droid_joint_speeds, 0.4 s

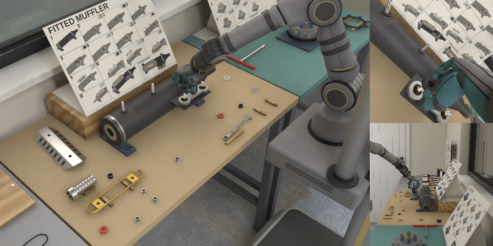R joints -6 18 32 108 -54 37 74, 479 231 957, 0 0 -100, 100 -1 0, 15, tips 14 20 90, 15 56 91, 5 38 53. Torso joints 524. Base. Camera -305 1087 1828, 51 -56 -66, -74 -67 0

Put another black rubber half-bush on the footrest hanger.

[-0.03, 0.04, -0.03, 0.02, -0.07, -0.03, 0.07, 1.00, -0.002, 0.001, 0.002, 0.000, 0.000, 0.000, 0.000, 0.000, 0.000, 0.000, 0.000, 0.000, 0.000]
